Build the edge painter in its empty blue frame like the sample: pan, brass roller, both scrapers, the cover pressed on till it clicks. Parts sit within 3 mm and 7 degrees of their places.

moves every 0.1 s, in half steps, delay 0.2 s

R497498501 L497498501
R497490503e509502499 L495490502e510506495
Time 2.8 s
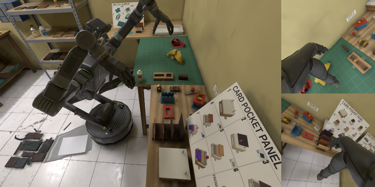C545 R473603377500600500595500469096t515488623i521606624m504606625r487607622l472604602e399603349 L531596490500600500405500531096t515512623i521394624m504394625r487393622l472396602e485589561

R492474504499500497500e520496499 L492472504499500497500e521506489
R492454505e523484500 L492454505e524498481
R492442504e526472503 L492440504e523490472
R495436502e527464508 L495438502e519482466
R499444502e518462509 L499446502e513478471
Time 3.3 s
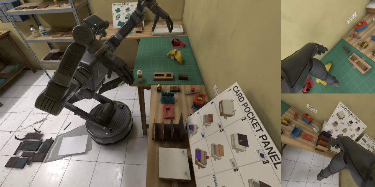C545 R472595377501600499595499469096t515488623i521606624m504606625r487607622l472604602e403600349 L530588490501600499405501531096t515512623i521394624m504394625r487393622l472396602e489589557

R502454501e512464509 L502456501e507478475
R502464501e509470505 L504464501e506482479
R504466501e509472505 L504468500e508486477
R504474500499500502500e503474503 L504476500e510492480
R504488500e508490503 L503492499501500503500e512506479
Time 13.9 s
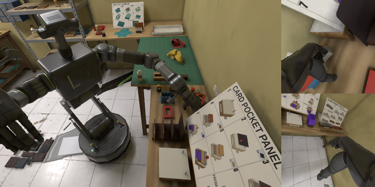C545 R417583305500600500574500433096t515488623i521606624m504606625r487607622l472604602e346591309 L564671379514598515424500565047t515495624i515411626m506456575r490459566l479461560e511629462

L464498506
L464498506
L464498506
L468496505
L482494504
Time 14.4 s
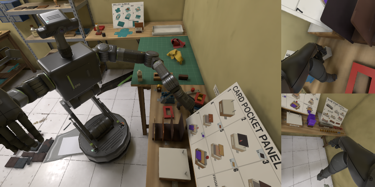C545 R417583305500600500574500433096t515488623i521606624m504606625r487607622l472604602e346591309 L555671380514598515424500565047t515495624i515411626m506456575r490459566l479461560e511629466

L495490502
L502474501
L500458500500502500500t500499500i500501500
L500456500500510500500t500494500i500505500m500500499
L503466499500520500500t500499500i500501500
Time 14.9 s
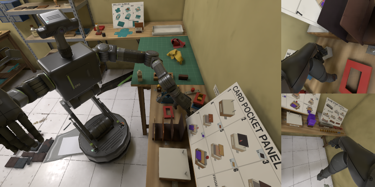C545 R417583305500600500574500433096t515488623i521606624m504606625r487607622l472604602e346591309 L553668380514598515424500565047t515495624i515411626m506456575r490459566l479461560e511628466

L507480498500528500500
L508488496500534500500
L508494496500538500500t500502500m500500501
L508496496500538500500
L508496496500538500500
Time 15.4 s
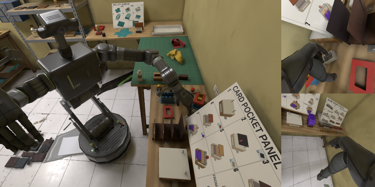C545 R417583305500600500574500433096t515488623i521606624m504606625r487607622l472604602e346591309 L554662379517598513439500579044t515494624i515412626m506456574r490459566l479461560e511626468

L508496496500538500500
L508498496500538500500
L508498496498538499500
L508496496498538499500e500496494
L508496496500540500500
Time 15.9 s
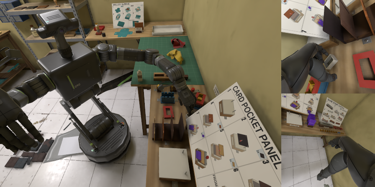C545 R417583305500600500574500433096t515488623i521606624m504606625r487607622l472604602e346591309 L556661378520598508465499594045t515495624i515412626m506456575r490459566l479461560e511627469

L508498496500538500500
L508500496500538500500
L508500496500538500500
L508498496500540500500
L508498496500540500500
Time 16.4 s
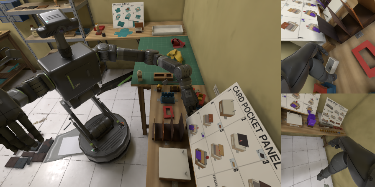C545 R417583305500600500574500433096t515488623i521606624m504606625r487607622l472604602e346591309 L558662376521598501497500600045t515495624i515412626m506456575r490459566l479461560e511626466

L510498497500538500500
L510498495500538500500
L508498495500538500500
L508500496500538500500
L507502498500534500500
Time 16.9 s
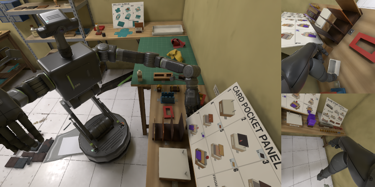C545 R417583305500600500574500433096t515488623i521606624m504606625r487607622l472604602e346591309 L561662374519598493533500594045t515495624i515412626m506456575r490459566l479461560e510624453

L503502499501522498500
hold
hold
L499496504500500500500
hold
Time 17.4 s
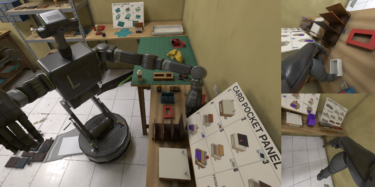C545 R417583305500600500574500433096t515488623i521606624m504606625r487607622l472604602e346591309 L562662373518598490551500586045t515495624i515412626m506456575r490459566l479461560e508620443

hold
hold
L501492503498486499500
L503486503497474501500
L502488505497464503500
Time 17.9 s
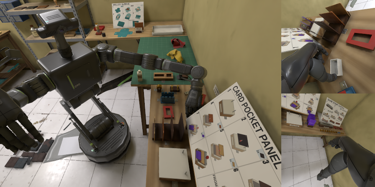C545 R417583305500600500574500433096t515488623i521606624m504606625r487607622l472604602e346591309 L562662373518598490551500586045t515495624i515412626m506456575r490459566l479461560e508620444

L501492503497462503500
L501498503497460503500e509514550
L501498503497460503500
L499498502495460502500
L499496502495460502500
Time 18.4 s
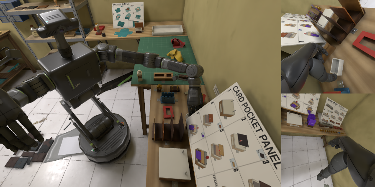C545 R417583305500600500574500433096t515488623i521606624m504606625r487607622l472604602e346591309 L563661374518598494522502598045t515495624i515412626m506456575r490459566l479461560e511624456

L499498502495460502500
L500498500497460503500
L500498500497460503500
L500498500497460503500
L499496502497460503500
